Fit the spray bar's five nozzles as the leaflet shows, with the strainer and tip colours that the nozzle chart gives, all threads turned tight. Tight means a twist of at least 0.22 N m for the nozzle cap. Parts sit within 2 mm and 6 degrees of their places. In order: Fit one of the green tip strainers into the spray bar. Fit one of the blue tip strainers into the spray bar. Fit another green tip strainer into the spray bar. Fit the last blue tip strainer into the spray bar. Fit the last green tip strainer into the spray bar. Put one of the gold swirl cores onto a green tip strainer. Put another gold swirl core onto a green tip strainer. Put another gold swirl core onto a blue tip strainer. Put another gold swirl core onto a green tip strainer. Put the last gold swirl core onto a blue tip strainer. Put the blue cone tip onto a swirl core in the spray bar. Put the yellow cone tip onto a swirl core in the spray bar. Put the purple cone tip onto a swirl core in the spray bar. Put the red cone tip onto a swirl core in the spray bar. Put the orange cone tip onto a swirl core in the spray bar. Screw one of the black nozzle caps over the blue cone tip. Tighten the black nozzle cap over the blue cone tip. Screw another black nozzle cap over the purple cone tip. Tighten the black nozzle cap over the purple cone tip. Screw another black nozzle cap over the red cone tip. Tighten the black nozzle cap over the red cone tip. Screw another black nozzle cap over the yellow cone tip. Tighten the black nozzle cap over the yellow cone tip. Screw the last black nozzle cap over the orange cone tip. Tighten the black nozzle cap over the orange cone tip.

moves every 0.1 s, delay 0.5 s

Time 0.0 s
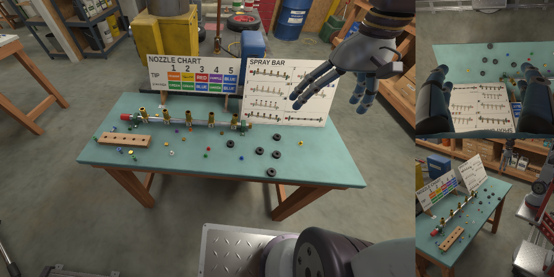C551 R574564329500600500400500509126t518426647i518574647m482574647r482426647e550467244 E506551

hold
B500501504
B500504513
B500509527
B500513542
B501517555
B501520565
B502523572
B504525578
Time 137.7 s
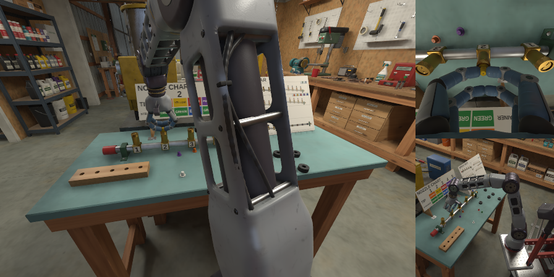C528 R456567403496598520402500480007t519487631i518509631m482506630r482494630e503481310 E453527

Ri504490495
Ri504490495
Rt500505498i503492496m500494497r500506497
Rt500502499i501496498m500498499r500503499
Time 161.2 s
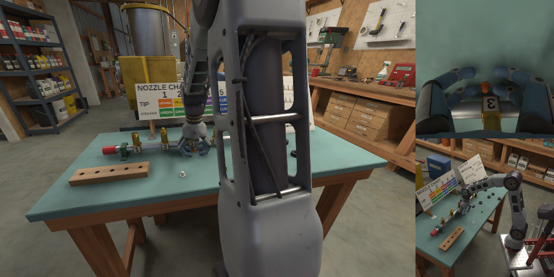C528 R489591393499600508402500480026t518479631i518521631m482521631r482479631e512480310 E453527

Rt500504500i500494500m500495500r500505500
Rt500504500i500494500m500500499r500500499
Rt500504500m500500499r500500499
Rt500504500i500497499
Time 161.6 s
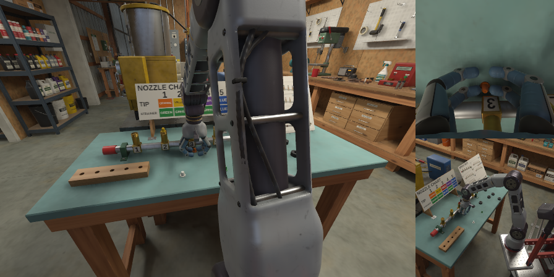C528 R489591393499600508402500480013t518484631i518514631m482515631r482486631e512480310 E453527

Rt500504500
Rt500505500
Rt500500499i500498499m500498499r500502499
Rt500501498i500495497m500496498r500504498
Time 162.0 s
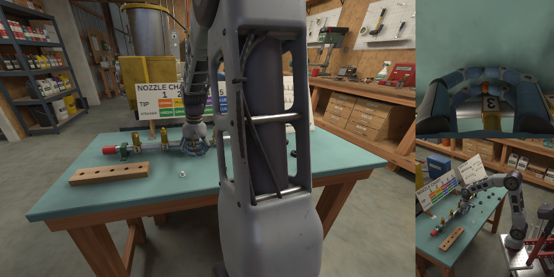C528 R489591393499600508402500480002t518489631i518507631m482513632r482488632e512480310 E453527

hold
Rm500496498r500504498
Rt500502499i500496498
hold
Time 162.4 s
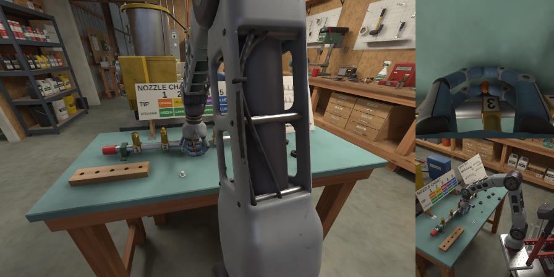C528 R489591393499600508402500480000t518493632i518506631m482513631r482487631e512480310 E453527

R500499500
R500494499
R498486498
R489474496501500500500
R478465493
R468459491502499501500
R462459490503499501500
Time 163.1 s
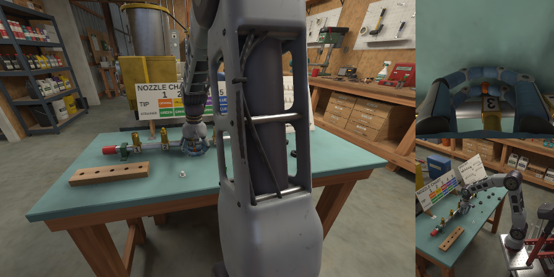C528 R489590393499600508402500480000t518492631i518504631m482512630r482488630e513480309 E453527

R456463492503500501500t500501499
R451470495502500501500i500497499
R447477499503500501500i500497499
R444484501503500501500i500497499
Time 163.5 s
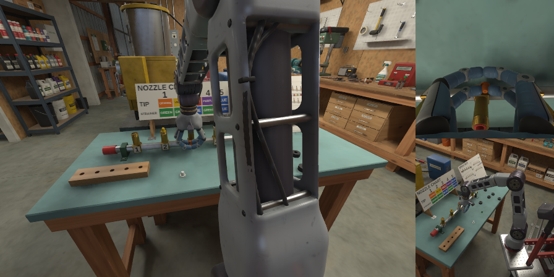C528 R481577391498600510402500480000t518492631i518504631m482512630r482488630e512478303 E453527

R442492500503500501500i500497498
R443499499503500501500
R450504498503500501500
R459507498503500501500i500498498
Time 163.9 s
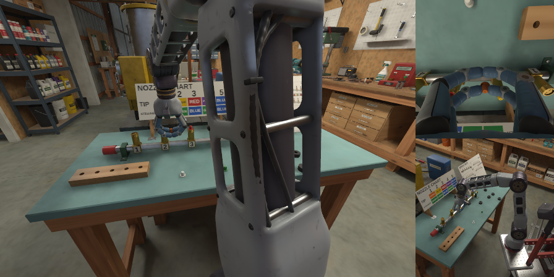C528 R465565388497599513402500479000t518491631i518504631m482512630r482488630e510477299 E453527

R472505498
R483504498
R493502499
R496501499
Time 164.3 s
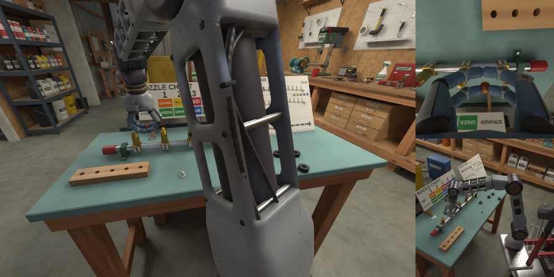C528 R440563388497598518402501480000t518491631i518504631m482512630r482488630e499480304 E453527

R499500500
hold
Rt500501499
hold
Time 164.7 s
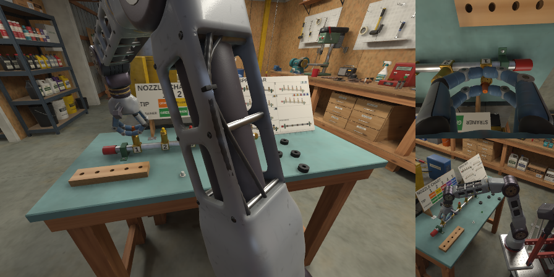C528 R432564387496598520402500480000t518491630i518504630m482512630r482488630e496482306 E453527

hold
R500505504
R500509507499500499500
R500510506
R500506502
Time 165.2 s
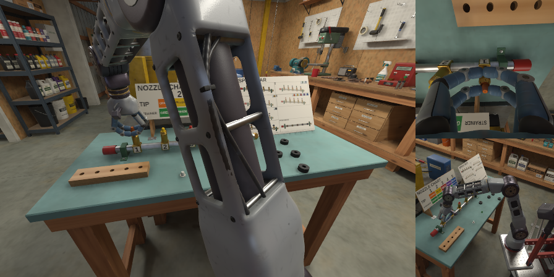C528 R431564387496598520402500480000t518491630i518504630m482512630r482488630e495482306 E453527

R500503500
R500502500
R500501499
R500501499499500500500
R500500499496500499500
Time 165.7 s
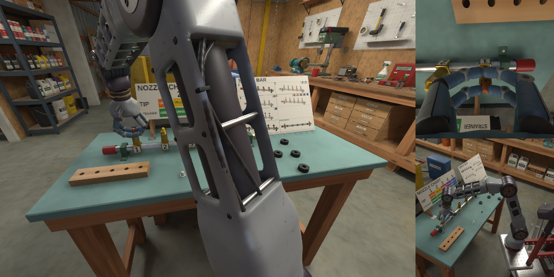C528 R431567389497598519402501480000t518491630i518504630m482512630r482488630e494483308 E453527

R500500500493500499500
R499500501492500499500
R500499501492500499500
hold
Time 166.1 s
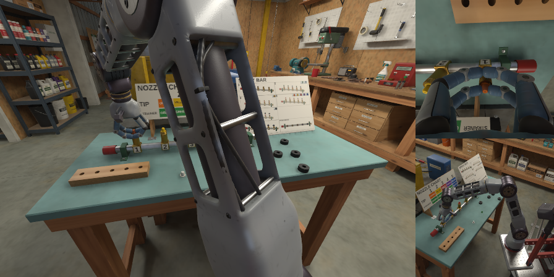C528 R431568389497598519402501480000t518491630i518504630m482512630r482488630e494483308 E453527

R500500500498500499500
hold
hold
hold
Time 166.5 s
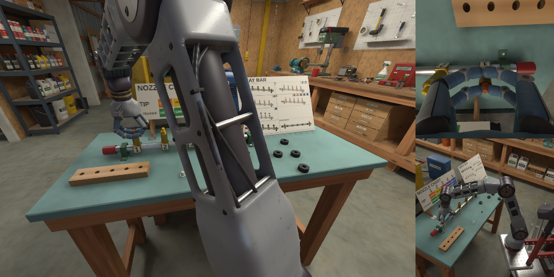C528 R431568389498599510402500480000t518491630i518504630m482512630r482488630e491485312 E453527

Rt500500499i500500499m500497499r500503499
Rt500495500i500507500m500502500r500498500
Rt500489500i500515500m500506500r500493500
Rt500488501i500516501m500508500r500492500
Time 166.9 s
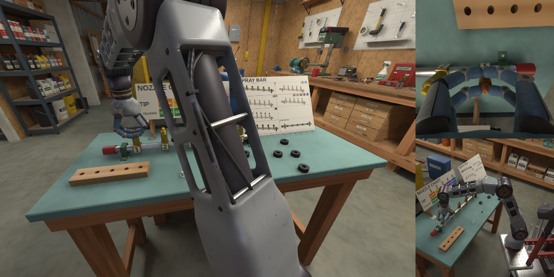C528 R431568389499600507402501480000t518491630i518504630m482512630r482488630e491486313 E453527

Rr500493500
Rt500497500
hold
hold
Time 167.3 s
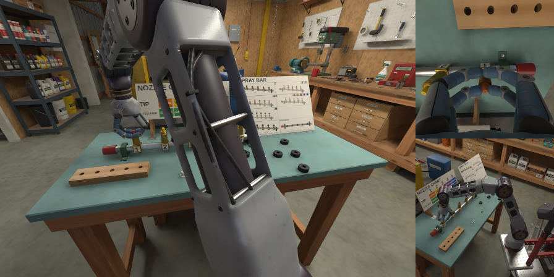C528 R431568389499600507402501480000t518490630i518505630m482513630r482488630e491486313 E453527

Rt500501500i500499500
Ri500499500
hold
hold
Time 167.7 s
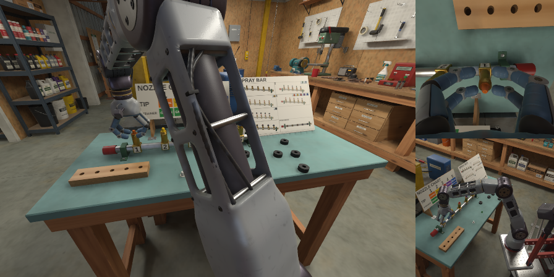C528 R431568389499600507402501480026t518478631i518520631m482520630r482480630e491486313 E453527

R500490501
R500482501
R500479500
R500486500
R500491500
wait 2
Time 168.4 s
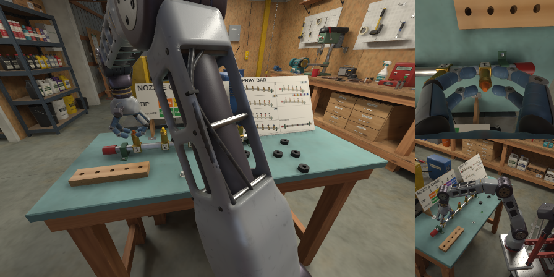C528 R431566389499600507402501480025t518479630i518520631m482521630r482479630e491486313 E453528

hold
Ri500501500
Rt500494506i500506506m500506506r500494506
Rt500481514i500523515m500522515r500478515
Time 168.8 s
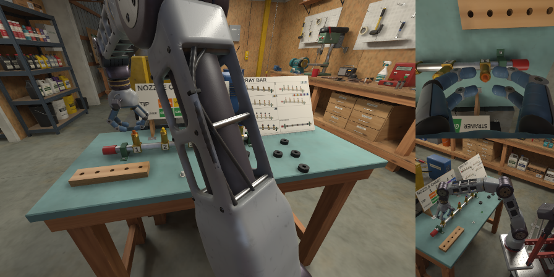C528 R431561389499600507402501480025t518479630i518520631m482521630r482479630e492485312 E453527

Rt500461517i500541517m500541517r500459517
Rt500459511i500546510m500546510r500454510
Rt500470503
Rt500482498i500516498m500517498r500483498
hold
Rt500495499i500502499
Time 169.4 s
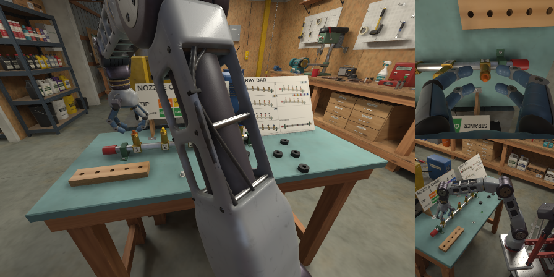C528 R431561389499600507402501480064t518461644i518541645m482540645r482460645e492485312 E453527

R501499500t500504500i500499500m500499500r500501500
R507494500t500510500i500495500m500495500r500505500
R517490500t500513500i500492500m500491500r500509500
R533491500499500500500t500510500i500490500m500490500r500510500
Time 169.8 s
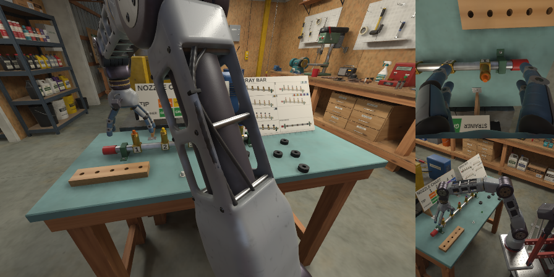C528 R431561389499600507402501480126t518428647i518573647m482573647r482427647e492485312 E453527

R548496500t500507500i500490500m500489500r500510500
R556499500t500505500i500490500m500489500r500510500
R558500500t500504500i500490500m500489500r500511500
R557501500499500500500t500504500i500490500m500489500r500511500
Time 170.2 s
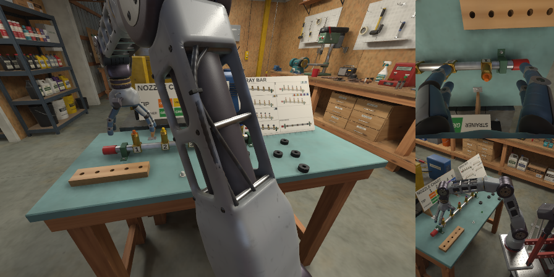C528 R434558389499600507402501480116t518436647i518568647m482569647r482431647e494484311 E453527

R558501500t500505500i500490500m500489500r500511500
R558502500499500499500t500506500i500490500m500489500r500511500
R558502500t500507500i500490500m500489500r500511500
R557502500499500499500t500508500i500489500m500489500r500511500
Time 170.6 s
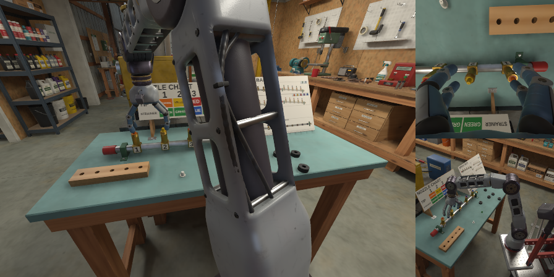C528 R455558389499600506402500479096t518444647i518556647m482555647r482444647e504480305 E453527

R557501500t500508500i500489500m500488500r500511500
R557501500t500508500i500489500m500494500r500510500
R557502500t500508500i500495500m500495500r500505500
R557502501499500499500t500509500i500494500m500496500r500504500
